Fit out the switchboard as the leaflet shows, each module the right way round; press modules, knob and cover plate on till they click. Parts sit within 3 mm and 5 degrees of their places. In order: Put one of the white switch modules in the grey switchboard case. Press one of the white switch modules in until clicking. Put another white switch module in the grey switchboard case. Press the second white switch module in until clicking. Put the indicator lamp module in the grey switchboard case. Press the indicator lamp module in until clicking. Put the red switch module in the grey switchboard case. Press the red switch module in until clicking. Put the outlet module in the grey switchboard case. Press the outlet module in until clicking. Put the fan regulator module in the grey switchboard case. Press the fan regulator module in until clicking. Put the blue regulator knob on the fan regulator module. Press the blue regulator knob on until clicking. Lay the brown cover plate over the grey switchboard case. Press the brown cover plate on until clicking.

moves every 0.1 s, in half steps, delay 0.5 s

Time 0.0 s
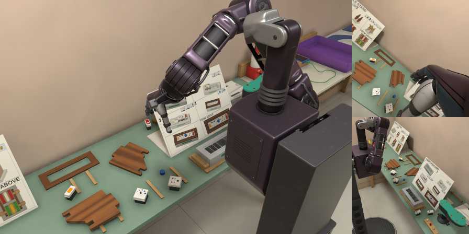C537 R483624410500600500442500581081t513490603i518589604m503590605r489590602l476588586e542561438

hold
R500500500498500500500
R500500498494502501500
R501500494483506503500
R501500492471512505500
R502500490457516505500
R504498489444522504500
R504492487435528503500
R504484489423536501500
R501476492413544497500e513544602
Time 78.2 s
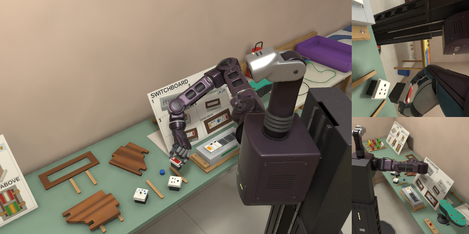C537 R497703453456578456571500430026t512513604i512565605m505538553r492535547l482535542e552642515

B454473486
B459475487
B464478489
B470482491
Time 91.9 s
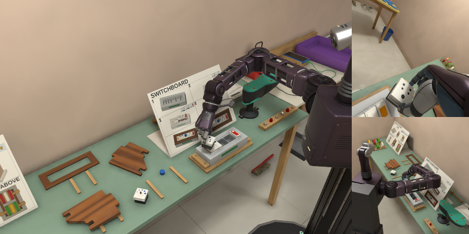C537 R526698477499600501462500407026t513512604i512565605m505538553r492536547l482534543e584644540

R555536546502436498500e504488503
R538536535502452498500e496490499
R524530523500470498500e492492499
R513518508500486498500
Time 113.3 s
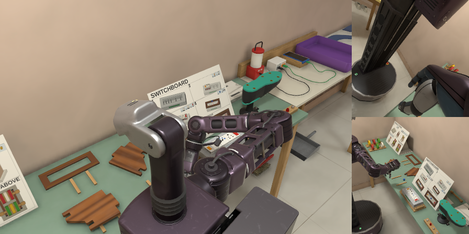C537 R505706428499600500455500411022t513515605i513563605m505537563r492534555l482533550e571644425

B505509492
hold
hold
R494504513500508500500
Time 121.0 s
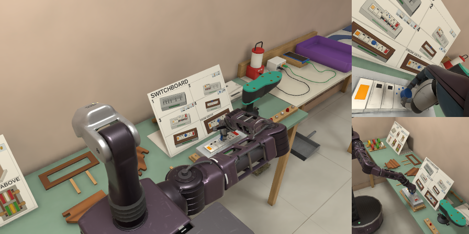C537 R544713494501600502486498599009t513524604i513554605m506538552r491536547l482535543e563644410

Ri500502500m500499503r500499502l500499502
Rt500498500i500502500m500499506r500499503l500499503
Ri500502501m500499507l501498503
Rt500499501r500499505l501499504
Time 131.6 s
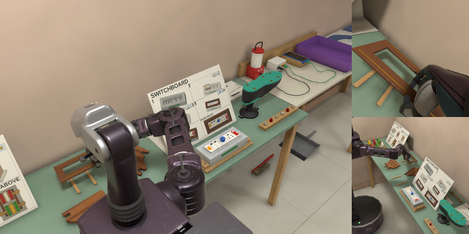C537 R412713457500600497438503579011t515523591i514555592m505538552r491535547l482535543e492651442

R623498493494500497500
R620500501494502497500t501522487i505478486r500501499
R617500506494502497500
R618498513494500497500
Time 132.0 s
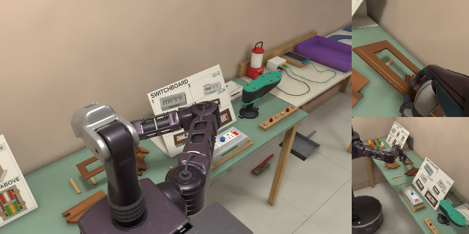C537 R441703451503600492439508579011t515523591i514556592m505538552r491535547l482535543e518645440

R617498519494500497500
R616498524494500497500
R613500530
R611500536498500498500e542502436
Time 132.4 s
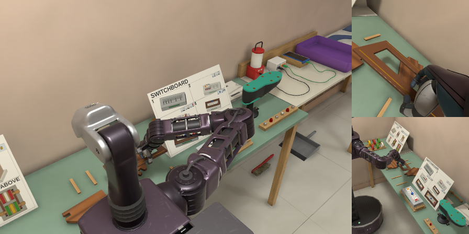C537 R464703450504599489439511579011t515523591i514556592m505538552r491536547l482535543e543644429

R612500542
R610500546
R611500552
R609498560
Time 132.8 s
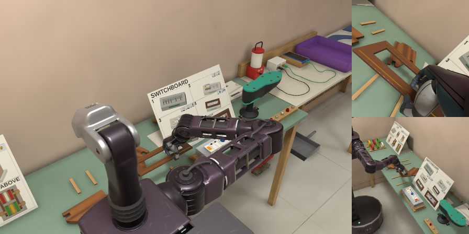C537 R491703455505599484440516578011t515523591i514556592m505538552r492536547l482535543e560643414

R610498566e495506507
R607500572e486510524
R605504575
R593512571500500498500
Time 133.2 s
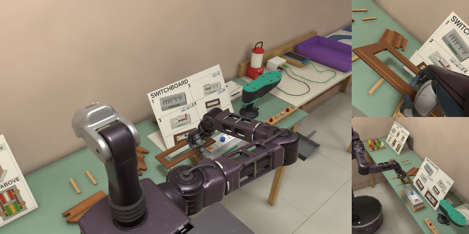C537 R512703463506599484440516578011t515523591i514556592m505538552r492536547l482535543e567643403

R574520562
R549522543
R524520523
R509512508
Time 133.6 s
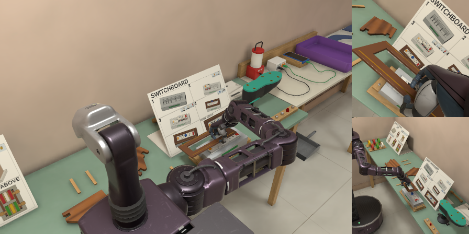C537 R536703476505598484440516578011t515523591i514556592m505538552r492536547l482535543e567644404

hold
hold
hold
hold
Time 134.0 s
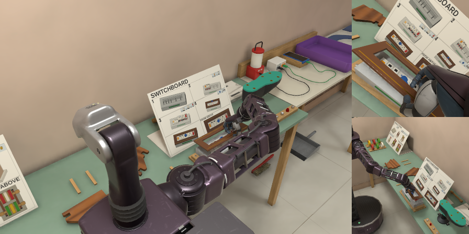C537 R553707490505598483440516578011t515523591i514556592m505538552r492536547l482535543e558645416

hold
R494498497t500522487i505478485
hold
hold
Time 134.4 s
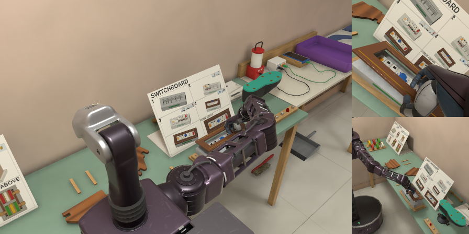C537 R554709491506598484440517578011t515523591i514556592m505538552r492536547l482535543e556645418

hold
R496500499497494504500
R494504501495490505500
R494512501
R496518497
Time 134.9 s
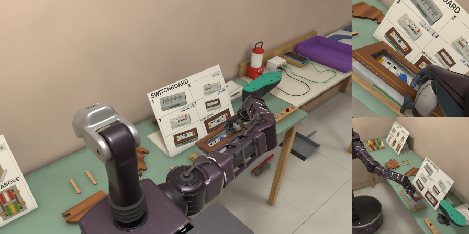C537 R553709491506598484440517578011t514523591i514556592m505538552r492536547l482535543e557645417

R499522496
R498520498
R498516498
R498510498
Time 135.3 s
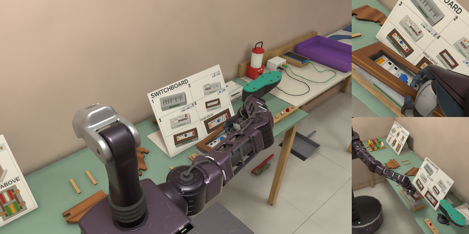C537 R553710491505598482436517575011t513523591i515556592m505538552r492536547l482535543e554645420

R501504496
R503500496500498500500t502517491i503482490
Rt501506497i501493497
R501498496500500500500t500499500i499501500
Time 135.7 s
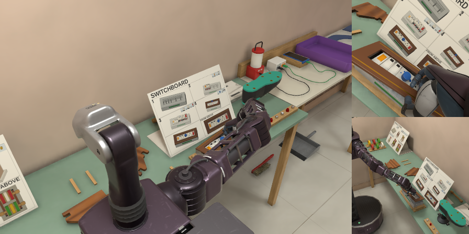C537 R553714491505598482436517575011t513523591i515556592m505538552r492536547l482535543e552646422

Rt500496500i498504500
Rt499495500i498506500
R496498497t500494500i499506500m500499504r500499504l500499503
Ri499503499m500500505r500499503
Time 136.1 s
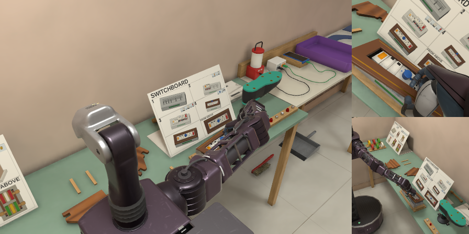C537 R554715491504598482436517575011t513523591i517555592m505538552r492536547l482535543e551647423

Rt501499499m500500505r500498506l500499505
Rm500500505r500500503l500499502
Rm500499504r500500503
Rm500499504r500500502l500500501
